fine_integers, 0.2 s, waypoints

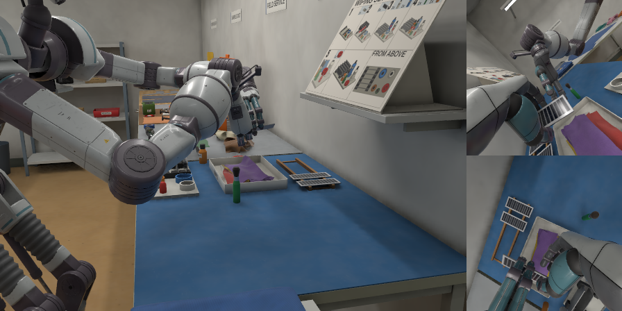R 648 302 190, -10 90 -42, 25 -39 -89, 27, tips 21 34 153, 29 82 154, 6 82 154. L 683 356 182, 28 -39 -88, -19 87 -45, 48, tips 22 -24 153, 30 -92 154, 6 -92 155. Base. Camera 847 -1097 455, -16 96 -25, 99 16 -2
64821,30203,18988,-19825,-3156,-608,2734,2118,3414,15300,2945,8162,15417,565,8214,15436,68287,35634,18163,-3754,28103,-6432,4801,2171,-2360,15312,2980,-9197,15428,560,-9205,15484,0,0,0

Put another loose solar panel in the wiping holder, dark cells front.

64680,30955,18581,-19829,-3123,-523,2770,2109,3391,15302,2942,8168,15414,568,8219,15433,68281,35638,18176,-3753,28101,-6436,3306,2175,-2946,15241,2978,-8877,15419,565,-8932,15433,9,15,-3
